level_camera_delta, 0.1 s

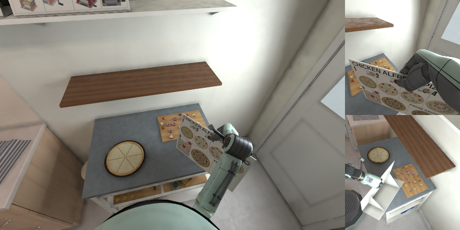R 209 631 449, -36 87 35, 70 0 72, 0, tips 19 42 148, 26 60 150, 5 60 148, -16 58 145. Base. Head -15 47. Camera 951, 0 73 69, 100 0 0

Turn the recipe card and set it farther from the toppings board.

R509499502500515500500t502515495i500487495m500499500r500498498
